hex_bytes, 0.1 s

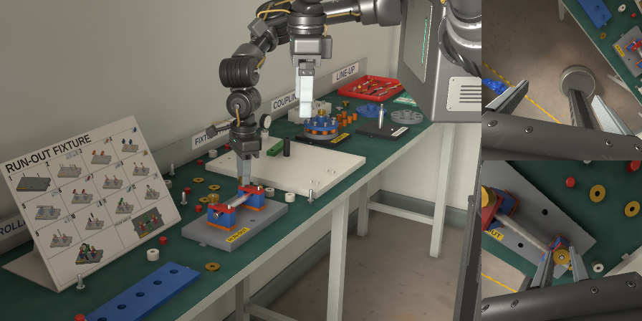R 6 700 1655, -1 100 0, -32 0 95, 27. L 110 339 1150, 0 100 0, 2 0 100, 110. Base. Camera 781, 0 37 93, 100 0 0

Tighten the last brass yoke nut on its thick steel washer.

8018008007F47F3A7BD13800800800800800800000800800800
